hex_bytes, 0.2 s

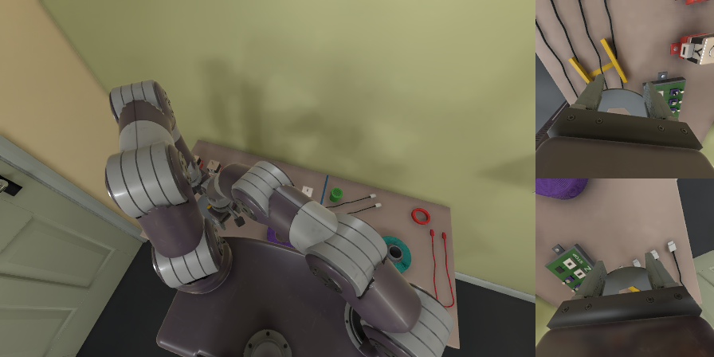R -135 799 302, 3 100 -2, -61 0 -79, 69. L -251 795 393, -1 100 3, 62 -1 78, 69. Base. Camera 895, 0 86 50, 100 0 0

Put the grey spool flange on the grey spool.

99673380B7FF7FC7A246D66089780880C8117A246D800800800
